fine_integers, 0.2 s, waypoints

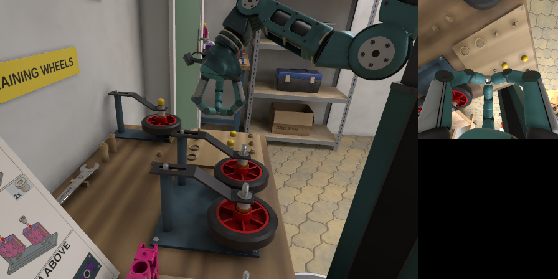R 285 -307 99, 0 -1 -100, -100 3 0, 12, tips 0 -15 136, 13 7 136, -12 7 136. Base. Camera 615 218 329, -46 -78 -43, -87 49 4
28485,-30717,9940,21890,-22466,114,1244,0,-1502,13557,1271,734,13575,-1201,694,13626,0,0,0

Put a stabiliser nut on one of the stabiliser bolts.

30030,-27159,10757,23797,-20499,-18,0,0,-1174,13352,731,419,13197,-620,333,13229,17,0,1
